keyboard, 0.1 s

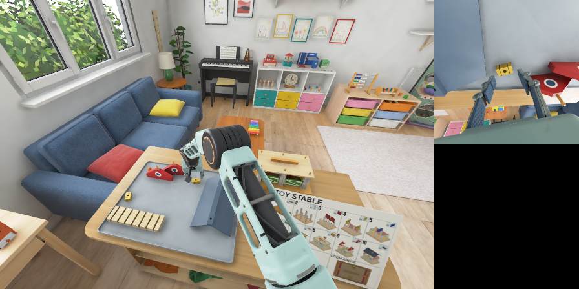R -123 744 634, -3 94 33, -99 0 -11, 60. Base. Camera 810, 0 63 77, 100 0 0

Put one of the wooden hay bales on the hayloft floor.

-
